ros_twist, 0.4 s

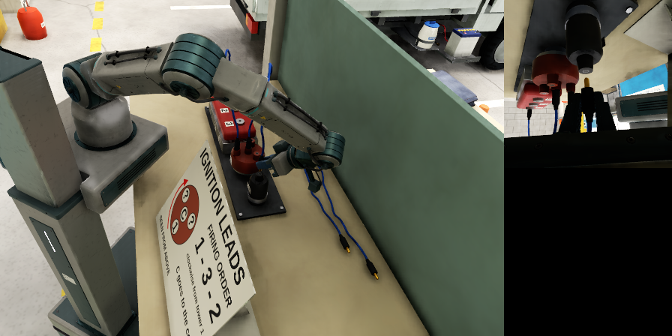R 184 -430 166, 18 73 -66, -97 24 0, 16. Base. Camera -521 -678 839, 68 27 -68, 43 -90 7

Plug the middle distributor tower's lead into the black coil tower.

twist: {linear: {x: 0.000, y: 0.000, z: -0.032}, angular: {x: 0.00, y: 0.00, z: 0.00}}
gripper: {position: 0.000}
cmd_vel: {linear: {x: 0.000, y: 0.000}, angular: {z: 0.000}}
